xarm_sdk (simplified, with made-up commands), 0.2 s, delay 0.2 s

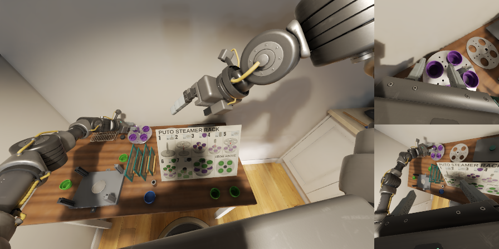R 395 -79 1301, 39 50 -77, 27 -86 -42, 110. L 763 240 900, 48 -57 -67, -77 -63 -1, 54. Base. Camera 129 -15 1537, 67 -12 -73, -18 -98 0
right.set_servo_cartesian([394.9, -78.7, 1301.2, -151.3, -28.1, 2.9])
right.set_gripper_position(850)
left.set_servo_cartesian([762.5, 239.8, 899.8, -179.4, -48.2, -51.3])
left.set_gripper_position(420)
base.move(0.0, 0.0, 0.0)

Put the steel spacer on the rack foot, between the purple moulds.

right.set_servo_cartesian([394.2, -78.3, 1301.5, -151.4, -28.1, 2.9])
left.set_servo_cartesian([748.6, 230.5, 991.8, -179.1, -49.0, -50.7])
